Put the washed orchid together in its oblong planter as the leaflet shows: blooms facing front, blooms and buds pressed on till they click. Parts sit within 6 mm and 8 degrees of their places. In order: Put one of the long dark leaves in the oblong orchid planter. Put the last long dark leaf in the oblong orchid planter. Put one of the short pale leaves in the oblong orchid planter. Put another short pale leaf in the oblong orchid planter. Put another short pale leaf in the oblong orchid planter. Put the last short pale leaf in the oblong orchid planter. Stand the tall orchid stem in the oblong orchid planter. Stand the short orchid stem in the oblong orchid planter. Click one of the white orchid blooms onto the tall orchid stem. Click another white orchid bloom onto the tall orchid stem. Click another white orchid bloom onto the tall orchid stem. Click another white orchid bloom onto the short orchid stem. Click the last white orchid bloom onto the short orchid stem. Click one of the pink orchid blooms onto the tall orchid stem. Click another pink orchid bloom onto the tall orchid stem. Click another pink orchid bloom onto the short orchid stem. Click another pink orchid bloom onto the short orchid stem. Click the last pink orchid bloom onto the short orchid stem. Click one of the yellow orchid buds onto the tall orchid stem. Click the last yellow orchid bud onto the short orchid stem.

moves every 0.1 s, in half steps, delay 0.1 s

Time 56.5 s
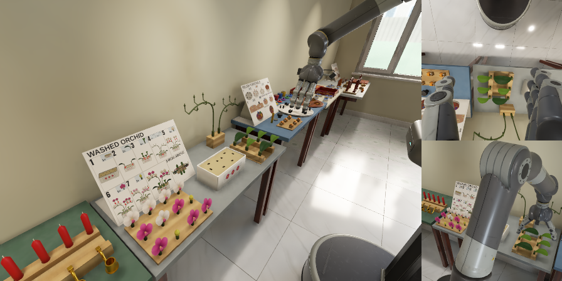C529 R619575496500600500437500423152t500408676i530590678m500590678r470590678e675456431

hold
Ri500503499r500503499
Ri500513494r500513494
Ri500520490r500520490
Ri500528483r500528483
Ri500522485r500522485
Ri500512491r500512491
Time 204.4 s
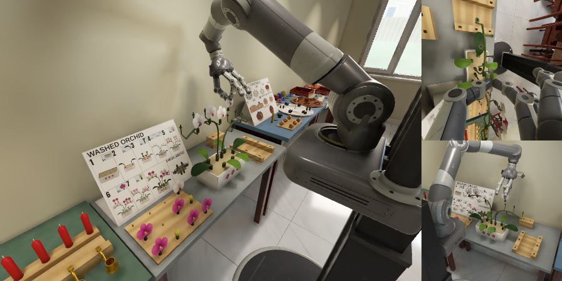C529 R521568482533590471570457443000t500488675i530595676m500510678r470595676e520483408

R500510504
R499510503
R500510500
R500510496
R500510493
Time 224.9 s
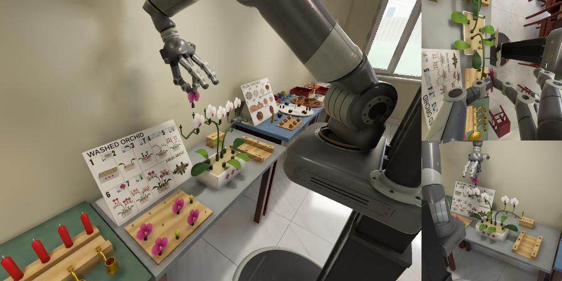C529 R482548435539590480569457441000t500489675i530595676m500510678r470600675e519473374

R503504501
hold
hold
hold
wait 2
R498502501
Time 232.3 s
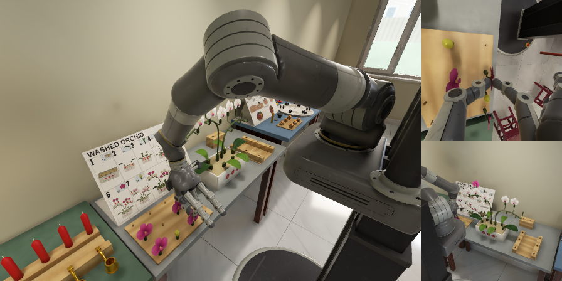C529 R485642377523595480573469439000t500487676i530623658m500510678r470622659e509509331

Ri500492506r500492506
Ri500492506r500492506
R499496503i500492505r500492505
R499482503i500492505r500492505
R501464502i500492505r500492505
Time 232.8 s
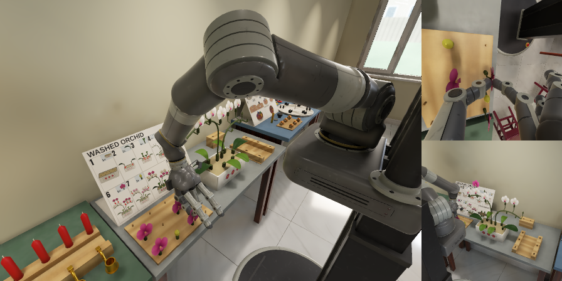C529 R485642377524595480573469439000t500488675i530610667m500510678r470609668e509509331

R505438504501500502500i500493504r500492505e522460489
R508416509503500501500t500522489i500493504r500492505e532442487
R511398514504502500500i500493504m500464478r500492504e538430493
R514386519504502500500
R516380526i500494503
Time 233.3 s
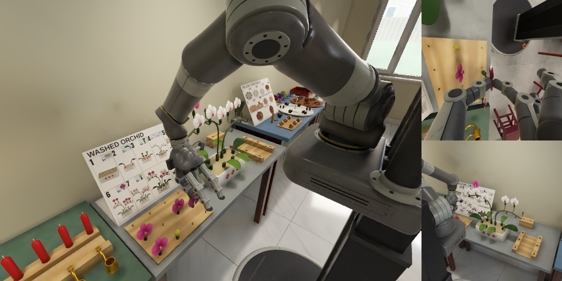C529 R487620380522596482573471438000t500488675i530600673m500510678r470598675e516496329

R516382530502498496500r500498501
R515384536
R512384539500498496500
R513386544499496494500
R512388551499496494500
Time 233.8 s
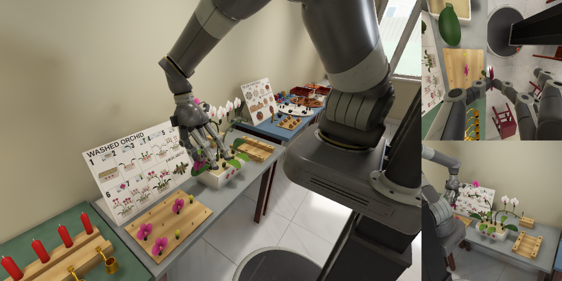C529 R491587389523596483574472439000t500488675i530595676m500510678r470595676e529474334

R511390557496496493500
R510392562496496493500
R510398569496498493500
R508402575495500491500
R506408583493500493500
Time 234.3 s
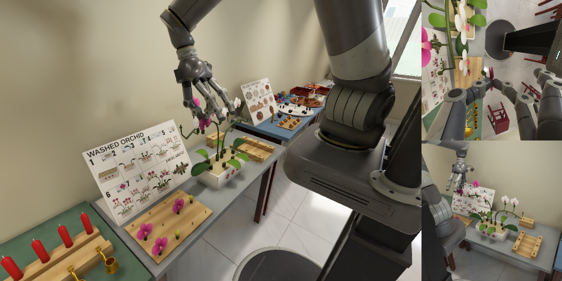C529 R494558406528594481574467442000t500488675i530595676m500510678r470595676e537462347

R506416590494500494500
R505432600494502494500
R501452609494502494500
R497488614496504493500
R496520608495504496500
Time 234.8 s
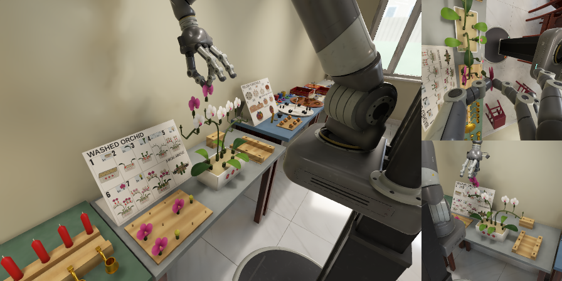C529 R495539433532591476571460443000t500488675i530595676m500510678r470595676e532461368

R495540583496502498500
R492548556497502499500
R493540527498502501500
R496528512
R499514503
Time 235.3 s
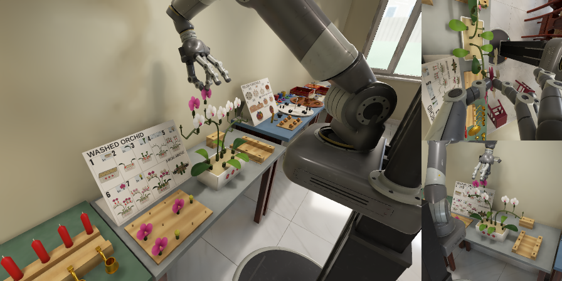C529 R493549449534590471569456443000t500488675i530595676m500510678r470595676e521472385

hold
hold
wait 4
R501502502
R502506503
R500510504
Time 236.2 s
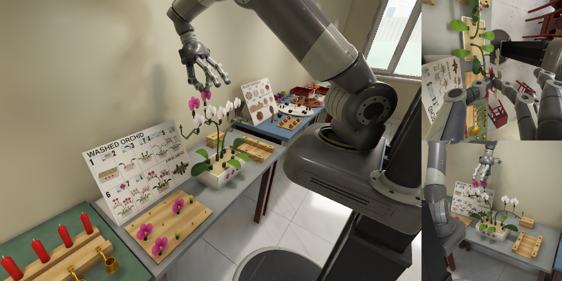C529 R493550449533590472569457442000t500488675i530595676m500510678r470595676e520473385

R499510503
R500510500
R501510497
R501510495
R500510496
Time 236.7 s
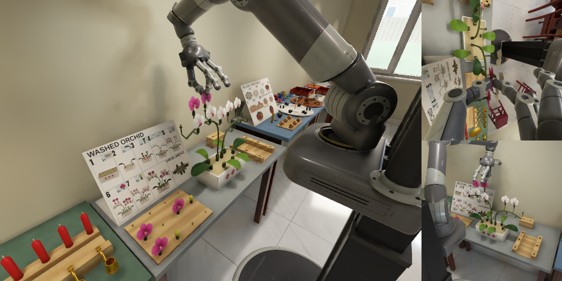C529 R493553450533590472569457442000t500488675i530595676m500510678r470595676e519474385

R500508500
R501508502
R503508501
R502508499
R500510500
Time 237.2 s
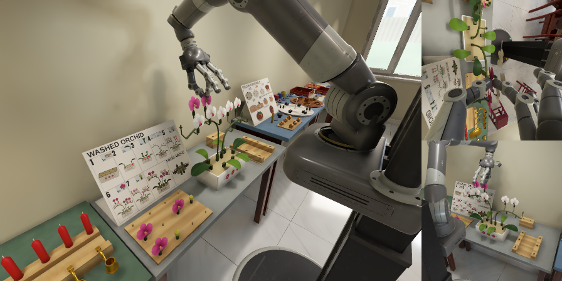C529 R493555449533590472569456443000t500489675i530595676m500510678r470595676e519475384

R500514500
R502516499
R502516499
hold
hold
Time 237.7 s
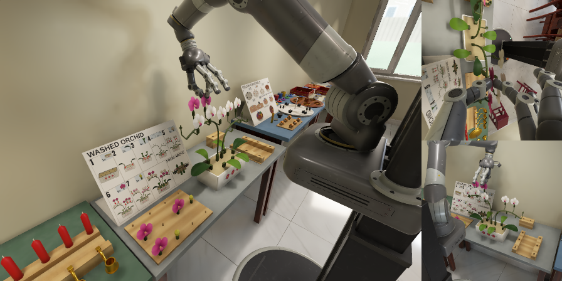C529 R493556449533590472569457442000t500489674i530595676m500511678r470595676e518475384

R503510501t500516492m500471485
R503504501t500505498m500489496
R503502501t500499500m500501500
R502498499t500498500m500502500
R495486503t500497500m500502500
R491472508t500496500m500503500
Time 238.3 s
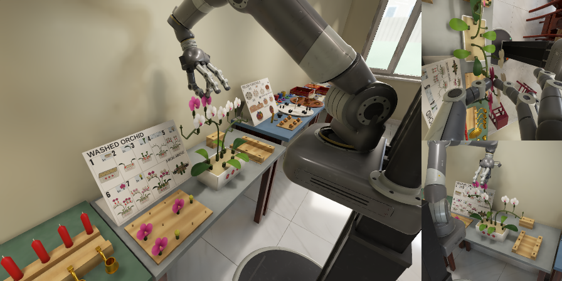C529 R493556449533590472569456443002t500488675i530595676m500513678r470595676e519475384

R485468507t500489501i500514493m500509500r500514492
R480470498i500517491r500519489
R468476475498500501500i500520488r500520488
R454484448496500505500t500496500i500516489r500517488
R441494423497500507500t500498500i500512491r500511491
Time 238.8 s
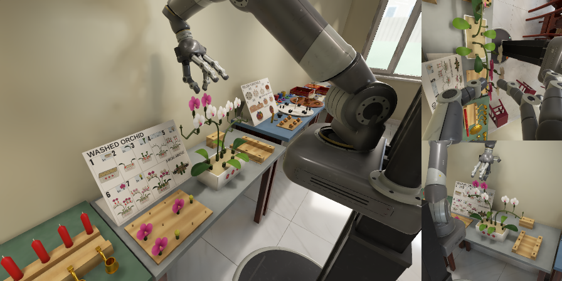C529 R488548448533590472570457443021t500478676i530611667m500522678r470612667e520474386

R435504406495500508500i500508494r500507494
R441526400495498508500r500504497
R451548401495498508500
R462566404495500508500i500502498r500501499
R471574407495502508500
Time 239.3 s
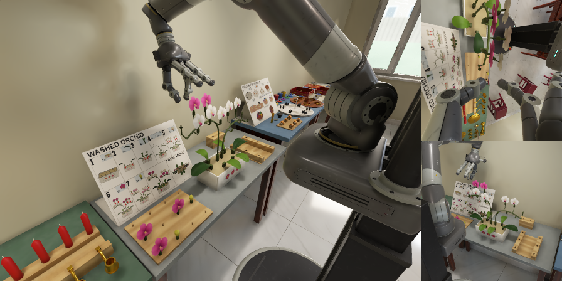C529 R472553423527591469573459445023t500476676i530623659m500523678r470625657e518474372

R476580411495502508500
R480584414494502509500r500503497
R485588418495504510500r500505496
R489590420495504510500
R491592421493504511500r500503497
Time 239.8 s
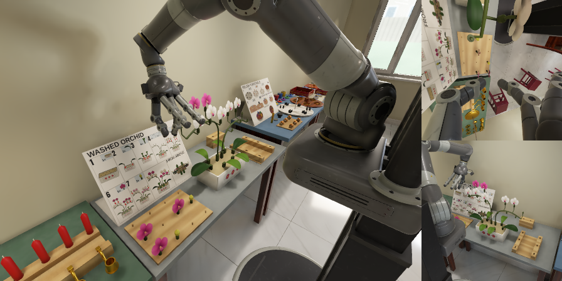C529 R465576398520591464574462445024t500476676i530623659m500523678r470622659e515480355

R495596423493506511500e490540445
R496598425493508511500
R497598427493508511500
R498598428491508512500
R499600430491508512500
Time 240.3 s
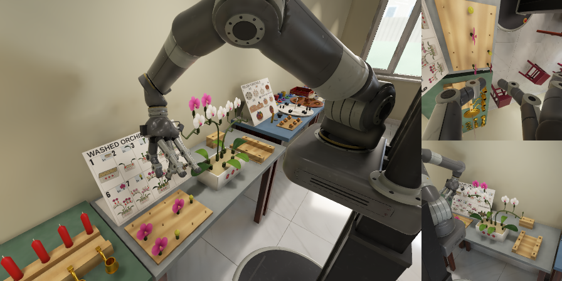C529 R463603376510590457575465444024t500476676i530623659m500523678r470625656e512492341

R498598431491508512500
R498592436493510511500r500499501
R500578446495508510500e495548468
R500562458496506509500e496540474
R499542472497504507500e498526485
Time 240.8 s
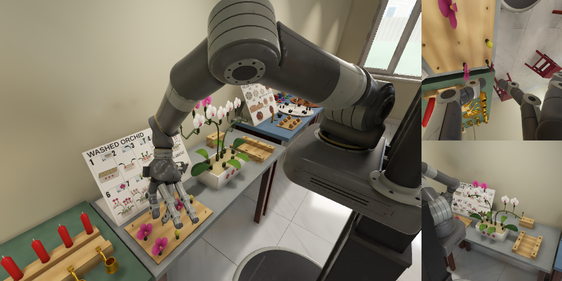C529 R462629358498586450573467440024t500476676i530623659m500523678r470625657e510505332

R500524484499502505500e499516491
R500510493
hold
hold
hold
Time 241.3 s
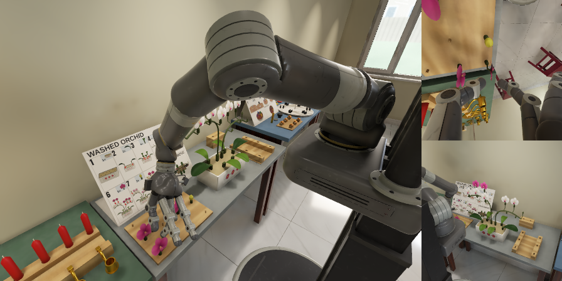C529 R462635354493586449573470439024t500476676i530623659m500523678r470624657e509509330

hold
R500510496498500501500t500505500i500502498m500494500
R498520489
R497526488m500494500
R498526485t500505500m500494500
R499522487t500505500m500494500
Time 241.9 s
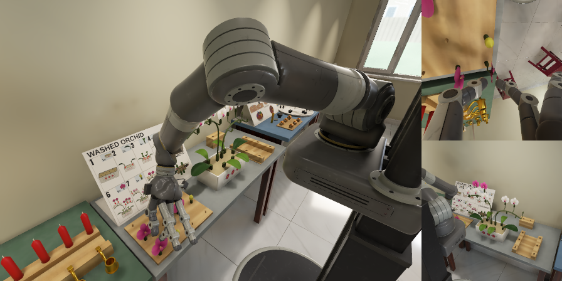C529 R462639352493585448573469440014t500480676i530622659m500517678r470624657e509512329

R499514491m500494499
R500506496t500505500m500494499
Rt500505500m500494500
Rt500501500m500499500
Rt500508496i500501499m500486493r500497503
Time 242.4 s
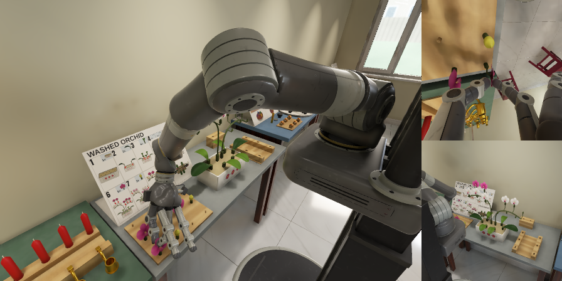C529 R462642350493585448573469439002t500485676i530622659m500511679r470624657e509515328

Rt500516492i500497502m500473485r500493506
Rt500523488i500493505m500465478r500493506
Ri500492506m500466479r500492506
Ri500495504r500492506
R500496500i500498501m500466480r500492506
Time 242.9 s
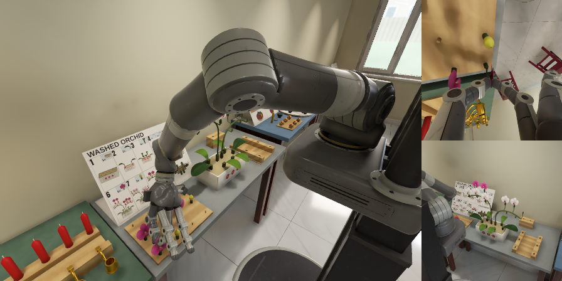C529 R462642349493585448573469439000t500487675i530611668m500509677r470617663e509515328

R500484500r500492505
R501470502i500499500r500492505
R508464509i500495503r500493504
R519462516502502499500i500493504r500493504e513470494
R539452533506506499500e521458492
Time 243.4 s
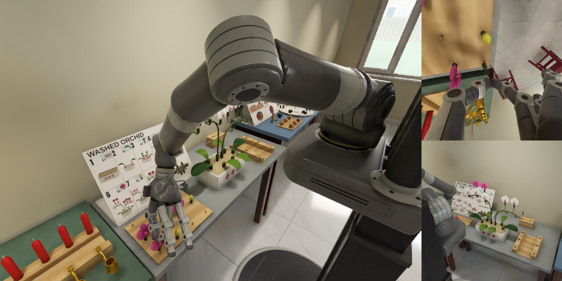C529 R462637350493585448573470439000t500487675i530607670m500509677r470605671e510510328

R558442549509506499500i500496502r500495502e526444496
R569438563507508500500i500496502
R576440571507510500500i500496502r500497501
R579444576506510499500r500496502
R581446579504510500500e515444533
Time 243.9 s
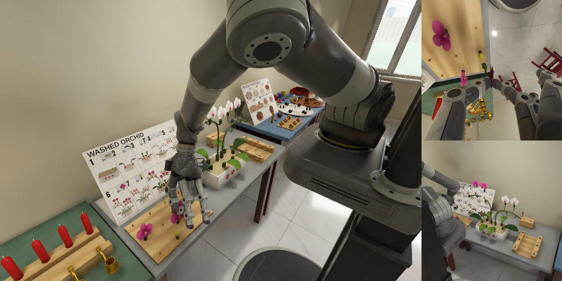C529 R478622365488589455569474432000t500487675i530599675m500509677r470598675e516494329

R581450582505510501500i500498501e513452537
R579454583504512502500
R578456586503512501500
R576456590503510501500
R574458593501510502500
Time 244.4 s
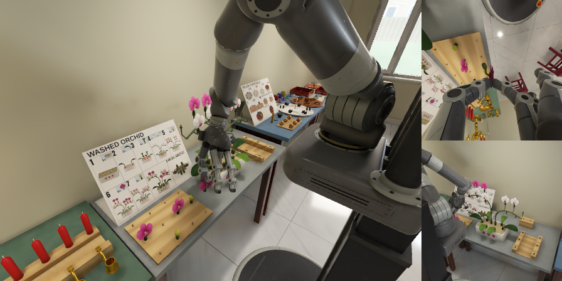C529 R500608387481590460561479424000t500487675i530597676m500509677r470594677e520480342

R572460594500508500500
R569460598500508500500
R567460598498508501500
R565462599
R563462602497504499500
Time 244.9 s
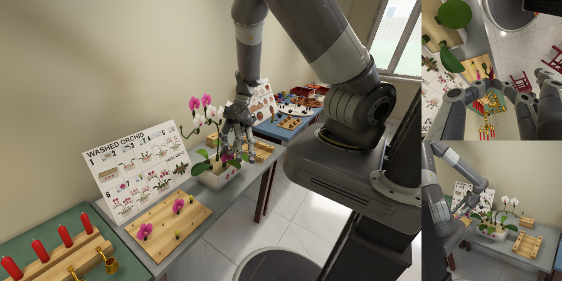C529 R519597413476589462555480419000t500487675i530597676m500509677r470594677e523470366

R561462603497504499500
R559462604497502499500
R556462607497500499500
R551464607497500499500
R550466608495498499500
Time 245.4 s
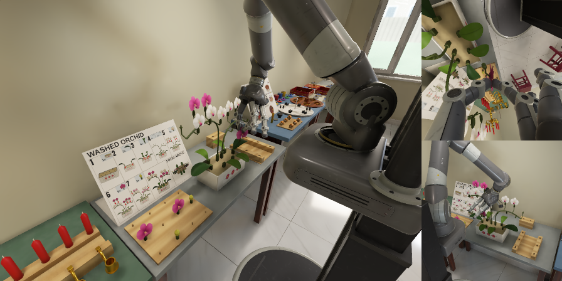C529 R536586442475588460553478418000t500487675i530597676m500509677r470594677e528467393

R548468609495496499500
R543470612493492497500
R536472612491486496500
R525482606490480495500
R518490602490476495500
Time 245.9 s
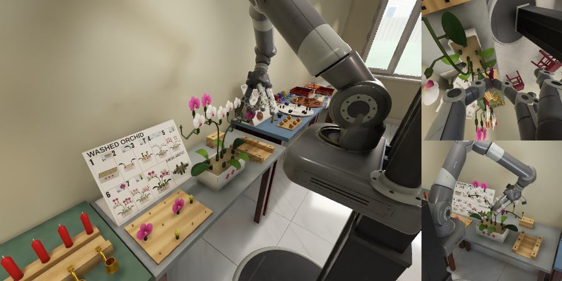C529 R548577472480585452558471424000t500487675i530597676m500509677r470594677e537474420

R503502589487470494500
R491514573486466492500
R487522548490474492500
R490522522495486496500
R496514505
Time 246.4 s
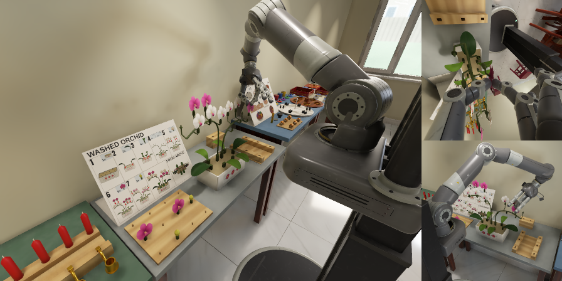C529 R550578494501579439573458446000t500487675i530597676m500509677r470594677e544491443

hold
hold
hold
hold
hold
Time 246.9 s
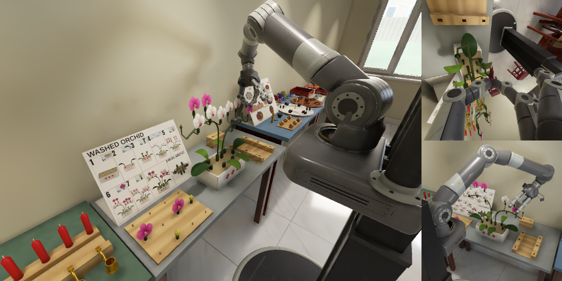C529 R549579495502579439574457447000t500487675i530597676m500509677r470594677e544493444

hold
R500502500502498499500
R500504500
R500506500504498500500
R500506500
R499506498503500501500
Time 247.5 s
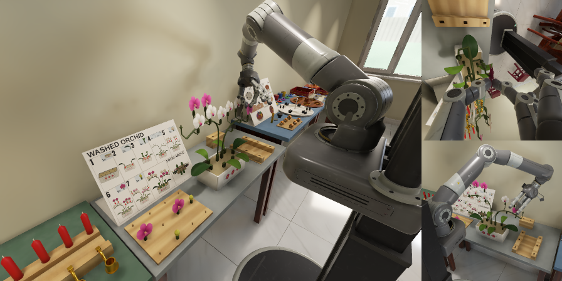C529 R549580495503581441574458447000t500487675i530597676m500509677r470594677e543493443

R500508496
R498506492
R499506494
R499508498
R499510503
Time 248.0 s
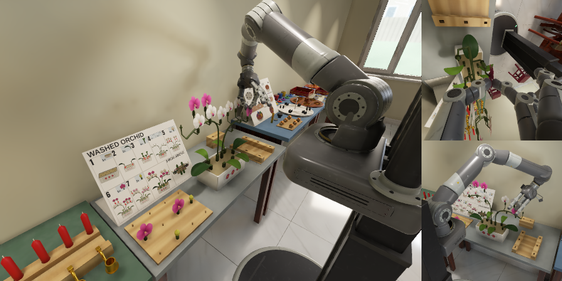C529 R549582494503581442574459447000t500487675i530597676m500509677r470594677e541492442

R499510503
R498510501
R498510501
R499512498
R499516498
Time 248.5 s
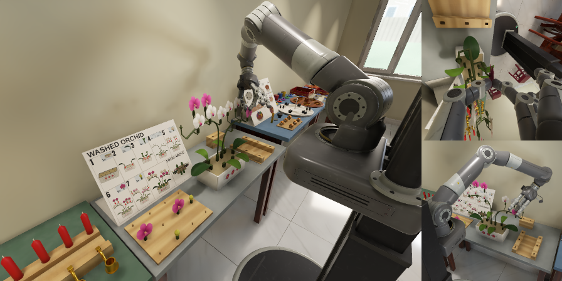C529 R549584495503581442574459447000t500488674i530597676m500509677r470594677e541494443

R496516498
hold
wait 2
R499508498t500513494m500475488
R499502498t500503499m500494498
R498500497t500499500m500501500
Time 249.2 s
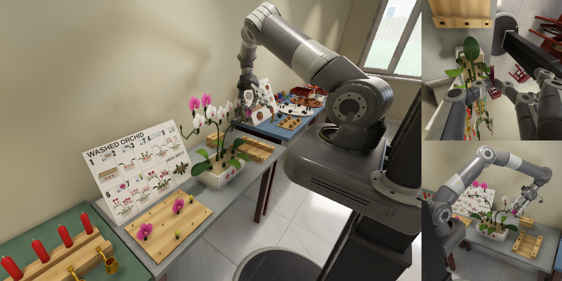C529 R549585495503581442574459447000t500489674i530597676m500510677r470594677e541494443

R498496497t500498500m500502500
R497486507t500497500m500502500
R499476517t500494500i500503498m500505500r500504498
R503468520t500489501i500515491m500510500r500516491
R506466510505498501500t500491501i500520488m500508500r500519489
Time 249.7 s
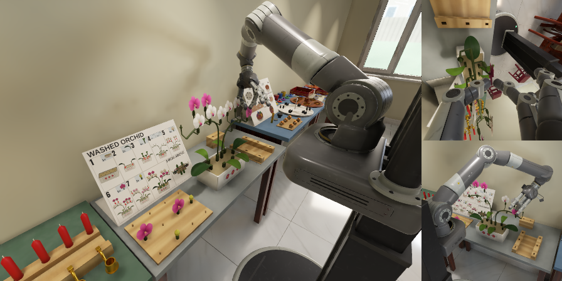C529 R549582496503581442574459447006t500485675i530597676m500514678r470595676e543494443

R518462487515496502500r500519488
R527458460523490503500i500513490m500502500r500514490
R520462434528480504500i500508493r500511491e469408392
R507470419528472504500t500499500i500507494r500507494
R491482412525466503500
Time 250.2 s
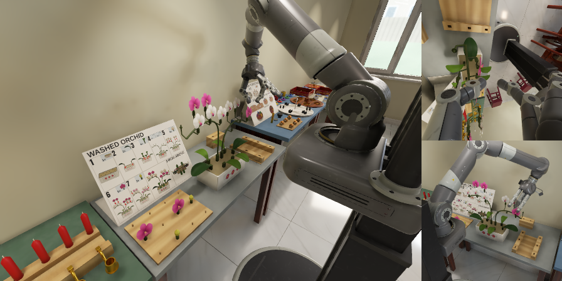C529 R553572490505589455580470448022t500476676i530620661m500522678r470620661e540478428

R481494411520464502500r500502498
R474502411517462501500
R467508412517460501500r500501499
R466510413515460502500
R464512414514462503500
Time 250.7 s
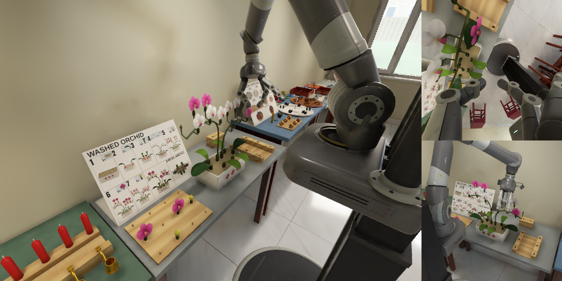C529 R548571466512597478595482473023t500476676i530625657m500522678r470624657e542457395

R459516415512462504500
R458518413511460503500e576460444
R452520410512456504500e587464463
R446524404511454507500
R442530402510452508500
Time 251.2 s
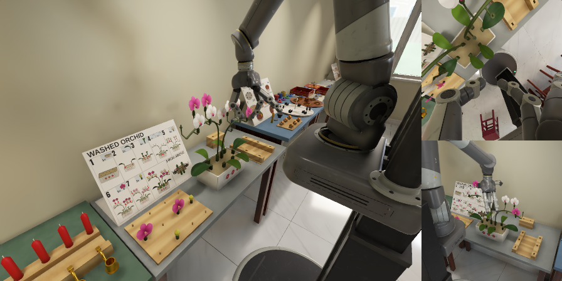C529 R537575442513599496599487510023t500476676i530625657m500522678r470624657e561445376

R437532400508450509500
R433534402506450510500
R435536406505450511500
R433540410503448512500
R430542412500448512500
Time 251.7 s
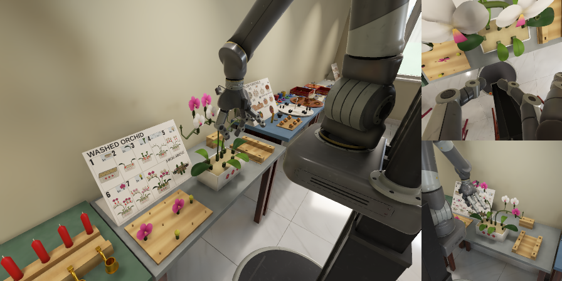C529 R519585416504600508583492555023t500476676i530624657m500522678r470624657e570443370

R426544417499448510500
R422546423497448511500
R420550427494446509500
R417552433490444506500
R411554439489442505500
